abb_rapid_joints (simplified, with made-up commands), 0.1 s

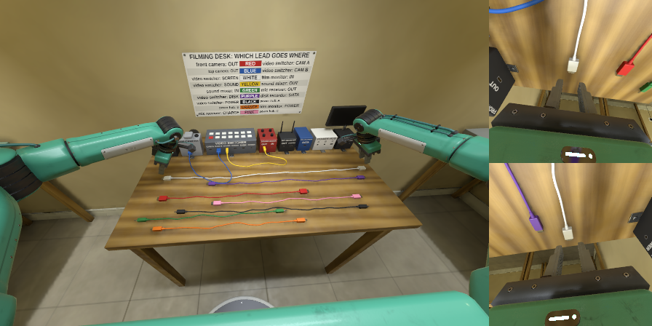R joints 92 59 -103 75 70 -86 107, 655 -592 67, 0 -42 -91, 100 2 -1, 28. L joints 88 39 -97 89 -108 100 -42, 651 305 68, 1 42 -91, -100 3 0, 28. Torso joints 585. Base. Head -4 43. Camera 138 -7 561, 73 -5 -69, -7 -100 0
T_ROB_R: MoveAbsJ [91.6,58.8,-102.6,74.8,69.9,-86.3,107.3], v10, fine, tool0;
T_ROB_R: g_MoveTo 27.7;
T_ROB_L: MoveAbsJ [88.2,39.1,-96.9,88.8,-108.1,100.3,-42.1], v10, fine, tool0;
T_ROB_L: g_MoveTo 27.7;
Set_torso [585.4];
Set_base [0.0,0.0,0.0];
Set_head [-4.0,43.0];

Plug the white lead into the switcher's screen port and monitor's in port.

T_ROB_R: MoveAbsJ [91.3,59.0,-102.5,73.7,69.5,-86.4,107.2], v100, fine, tool0;
T_ROB_L: MoveAbsJ [88.1,39.2,-96.8,88.8,-107.6,100.9,-40.7], v30, fine, tool0;
Set_base [-0.1,0.0,0.0];
